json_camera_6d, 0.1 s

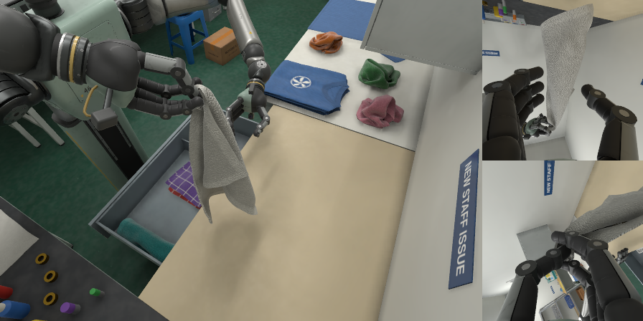R -74 -107 407, 88 15 45, -46 52 72, 0, tips 0 3 140, 23 -6 141, 0 19 150, -23 -4 141. L 10 -89 745, -22 87 -45, 97 16 -16, 55, tips 0 37 145, 23 -35 147, 0 -35 147, -23 -35 147. Base. Camera 1592, -4 -59 -81
{"right": {"position": [-0.074, -0.107, 0.407], "rotation": [0.123, 0.843, -0.523, -0.459, 0.516, 0.724], "gripper": 0.000, "thumb": [0.000, 0.003, 0.140], "index": [0.023, -0.006, 0.141], "middle": [0.000, 0.019, 0.150], "ring": [-0.023, -0.004, 0.141]}, "left": {"position": [0.010, -0.089, 0.745], "rotation": [0.069, 0.473, 0.878, 0.973, 0.161, -0.163], "gripper": 0.055, "thumb": [0.000, 0.037, 0.145], "index": [0.023, -0.035, 0.147], "middle": [0.000, -0.035, 0.147], "ring": [-0.023, -0.035, 0.147]}, "base": [0.000, 0.000, 0.000]}

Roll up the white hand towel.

{"right": {"position": [-0.074, -0.107, 0.408], "rotation": [0.200, 0.831, -0.518, -0.458, 0.547, 0.701], "gripper": 0.000, "thumb": [0.000, 0.014, 0.132], "index": [0.023, -0.006, 0.141], "middle": [0.000, -0.005, 0.141], "ring": [-0.023, -0.004, 0.141]}, "left": {"position": [0.010, -0.091, 0.743], "rotation": [0.069, 0.473, 0.878, 0.971, 0.169, -0.167], "gripper": 0.055, "thumb": [0.000, 0.037, 0.145], "index": [0.023, -0.035, 0.146], "middle": [0.000, -0.035, 0.147], "ring": [-0.023, -0.035, 0.147]}, "base": [0.000, 0.000, 0.000]}
